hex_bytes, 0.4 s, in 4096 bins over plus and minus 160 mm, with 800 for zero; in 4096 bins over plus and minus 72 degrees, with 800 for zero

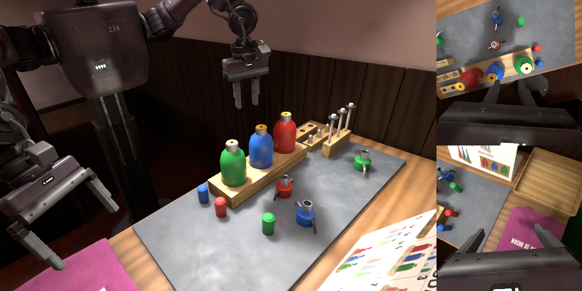R -251 330 283, 42 89 -16, -36 0 -93, 110. L 57 276 658, 1 100 -2, -95 0 -32, 40. Base. Camera 585, -4 53 85, 100 8 0

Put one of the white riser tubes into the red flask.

8087F98048008008000006D639B6BA80A8396D3A3A800800800
